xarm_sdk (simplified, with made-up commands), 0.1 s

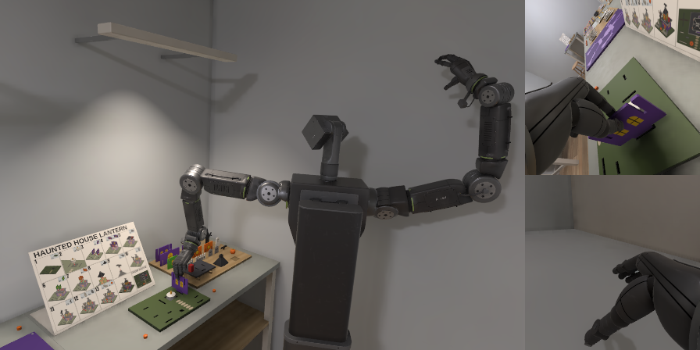R 128 -360 960, 96 28 -6, -8 45 89, 81, tips 13 -10 103, 18 89 104, 3 90 105, -11 90 102, -24 88 86. L 92 575 83, -16 -7 -99, 91 -40 -11, 0, tips 13 -34 105, 13 -47 106, 5 -37 56, -8 -35 50, -18 -34 45. Base. Camera -1123 108 818, 97 11 -21, 12 -99 6
right.set_servo_cartesian([127.9, -359.9, 959.9, 93.8, 26.8, 108.2])
right.set_gripper_position(850)
right.move_thumb(12.6, -10.4, 103.3)
right.move_index(17.7, 89.1, 104.2)
right.move_middle(3.3, 89.7, 105.2)
right.move_ring(-10.5, 90.0, 102.1)
right.move_little(-23.7, 87.9, 85.7)
left.set_servo_cartesian([92.1, 575.0, 83.5, -173.4, 7.4, 67.0])
left.set_gripper_position(0)
left.move_thumb(12.5, -34.4, 104.8)
left.move_index(13.4, -46.6, 106.0)
left.move_middle(5.3, -36.8, 56.0)
left.move_ring(-7.9, -34.9, 49.9)
left.move_little(-18.2, -34.1, 45.2)
base.move(0.0, 0.0, 0.0)

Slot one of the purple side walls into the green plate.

right.set_servo_cartesian([128.0, -359.6, 959.9, 93.8, 26.8, 108.2])
right.move_index(17.8, 89.0, 104.3)
right.move_middle(3.3, 89.6, 105.3)
right.move_ring(-10.6, 89.9, 102.2)
right.move_little(-23.7, 87.8, 85.8)
left.set_servo_cartesian([92.9, 574.6, 75.1, -173.2, 7.4, 67.1])
left.move_thumb(12.7, -42.6, 102.7)
left.move_index(14.5, -38.7, 103.4)
left.move_middle(5.2, -36.7, 55.9)
left.move_ring(-7.9, -34.9, 49.8)
left.move_little(-18.0, -34.1, 45.1)
base.move(-0.1, 0.3, 0.0)
